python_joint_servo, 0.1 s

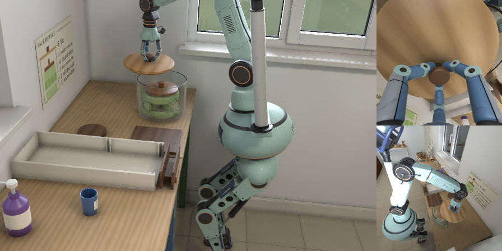R joints 21 9 101 6 63 -140, 411 -143 242, -1 4 -100, -46 89 4, 18, tips 0 -16 144, 13 7 144, -17 10 146. Torso joints 244. Base. Camera 80 1771 924, 6 -88 -47, -99 -10 5
arm.servo_j([0.361, 0.149, 1.758, 0.101, 1.106, -2.450])
arm.gripper.move(0.018)
arm.move_thumb(0.000, -0.016, 0.144)
arm.move_index(0.013, 0.007, 0.144)
arm.move_middle(-0.017, 0.010, 0.146)
torso.move(0.244)
base.move(0.000, 0.000, 0.000)

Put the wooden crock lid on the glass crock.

arm.servo_j([0.328, 0.034, 1.933, 0.101, 1.056, -2.422])
arm.gripper.move(0.003)
arm.move_thumb(0.000, -0.002, 0.136)
arm.move_index(-0.008, -0.003, 0.131)
arm.move_middle(0.007, -0.004, 0.130)
